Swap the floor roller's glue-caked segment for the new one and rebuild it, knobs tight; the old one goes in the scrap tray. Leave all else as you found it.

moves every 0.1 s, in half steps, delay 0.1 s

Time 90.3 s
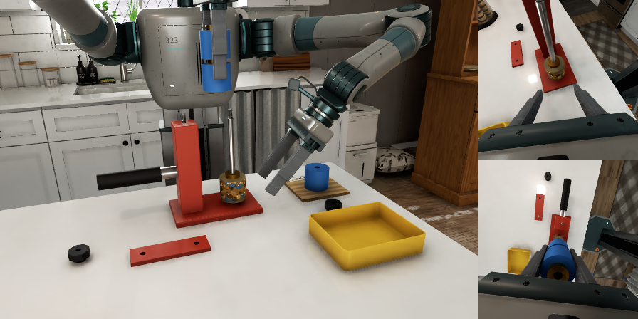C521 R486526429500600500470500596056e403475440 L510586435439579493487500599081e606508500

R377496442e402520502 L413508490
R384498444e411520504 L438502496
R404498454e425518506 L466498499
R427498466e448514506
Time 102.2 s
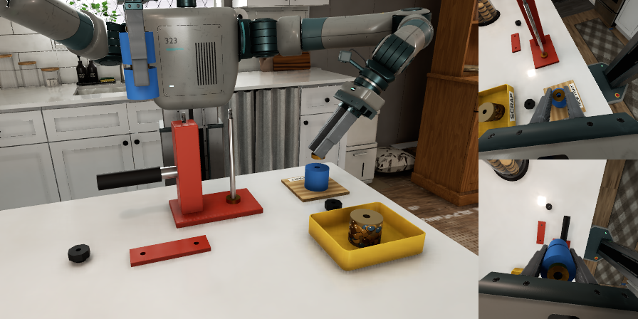C521 R456526414500600500471500596056e378480441 L542574452439579492487500599030e623509532

hold
hold
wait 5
L496498501
hold
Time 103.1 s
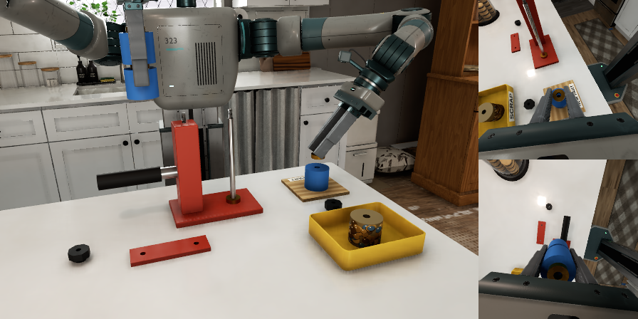C521 R456526414500600500471500596056e378479441 L542574452439579492487500599030e623509532

hold
hold
L497512500e497500490
L496526498e496504485
L496534498
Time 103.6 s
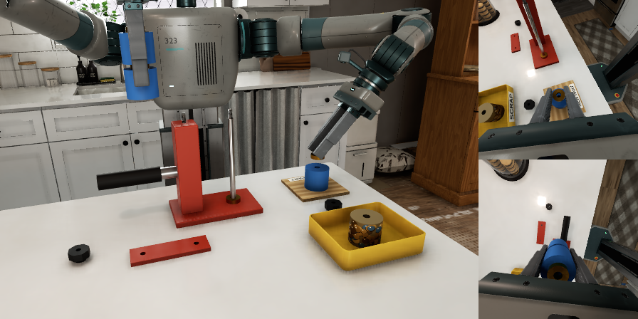C521 R456526414500600500471500596056e378479441 L542575451439579492487500599030e623509531

L497530500
L498518501
hold
hold
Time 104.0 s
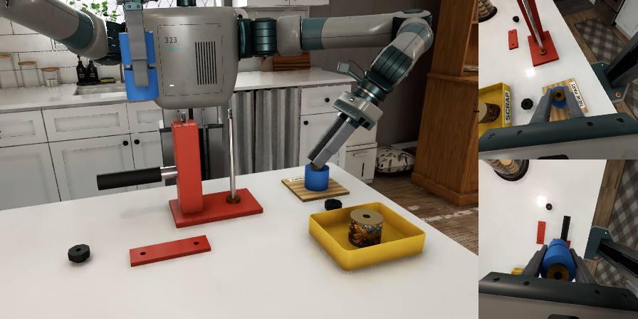C521 R456526414500600500471500596056e378479441 L542580451439579492488500599030e622510530

hold
hold
L497498502500500500510
L497496502500500500540
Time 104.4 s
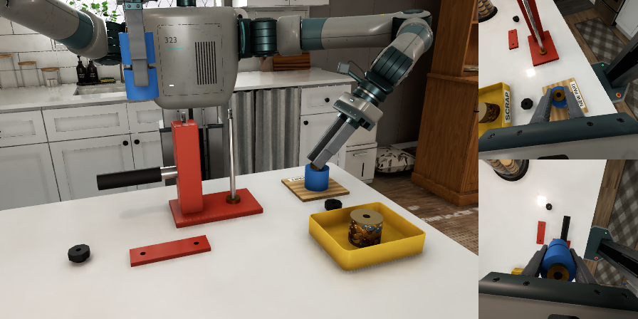C521 R456526414500600500471500596056e378479441 L542580451439579492487500599030e622510530

L498496501500500500538
hold
hold
L497500502
L495522504
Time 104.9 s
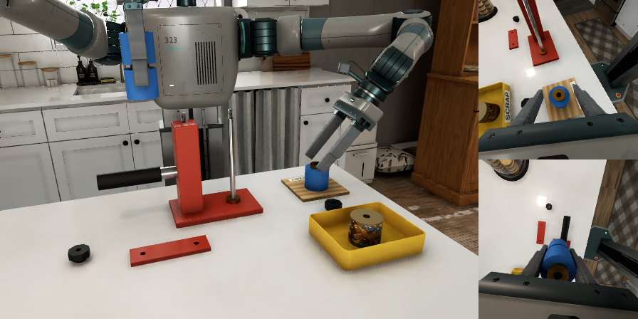C521 R456526414500600500471500596056e378479441 L542580451439579492487500599078e622510530

L495548504
L495562504
L497560502
L497542502
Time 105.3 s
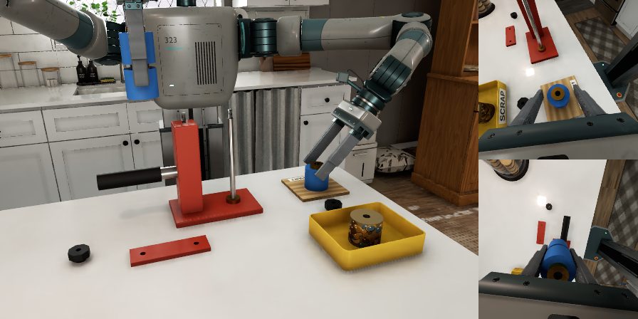C521 R456526414500600500471500596056e378479441 L541586451439579493487500599078e622513529

hold
hold
hold
L497498502500500500460
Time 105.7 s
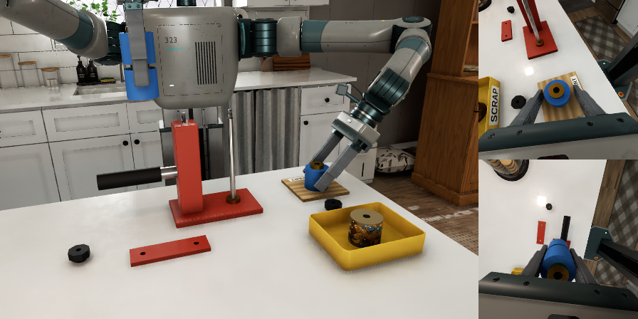C521 R456526414500600500471500596056e378479441 L541592451439579492487500599078e622515528

L497498502500500500460
L498498501500500500460
L498498501500500500490
L498498501500500500490
L497498502500500500490
hold
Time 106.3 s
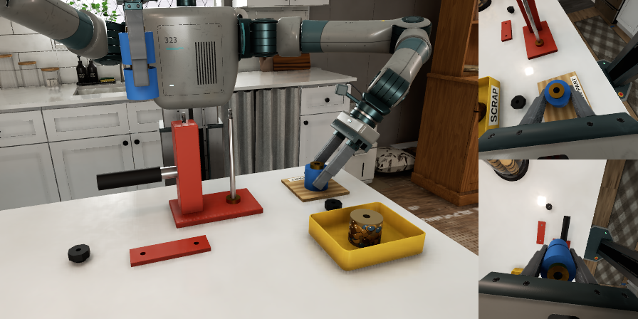C521 R456526414500600500471500596056e378479441 L541592451439579492487500599054e622515528

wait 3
L496472501
L494444499
L482408494
L468384492e492452483
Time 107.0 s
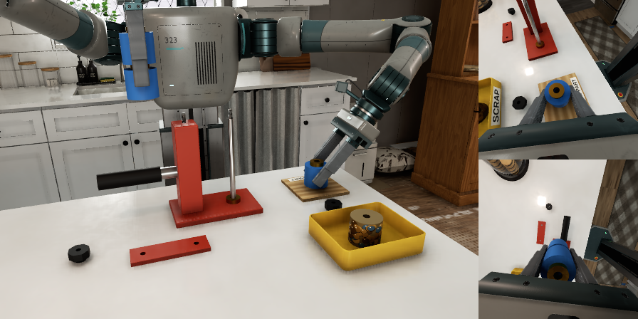C521 R456526414500600500471500596056e378479441 L541589451439579492487500599054e622514529

L453372486e487440474
L442372482e483438465
L438374480
L435374480
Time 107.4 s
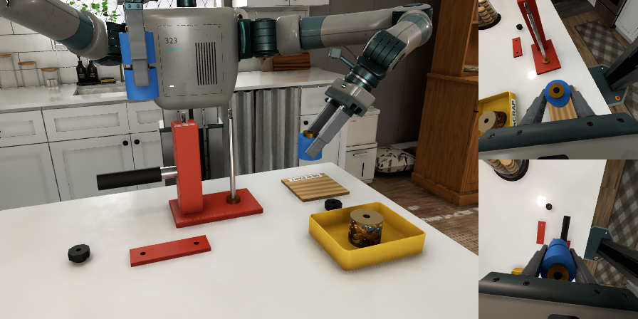C521 R456526414500600500471500596056e378480442 L535569449439579492487500599054e620505526

L435374480
L435374480
L431378478
L424384476
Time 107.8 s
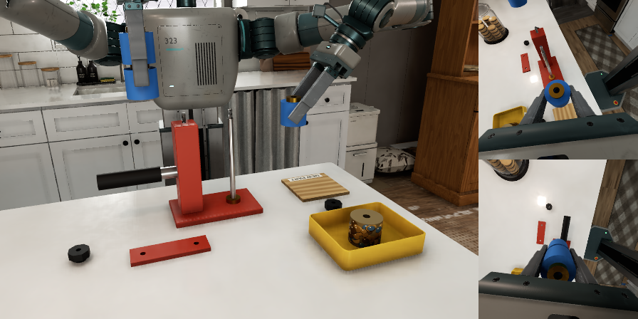C521 R456526414500600500471500596056e378479442 L524549445439579493487500599054e616495519

L408408468
L392436461
L380470455e427456412
L380496455e427472412
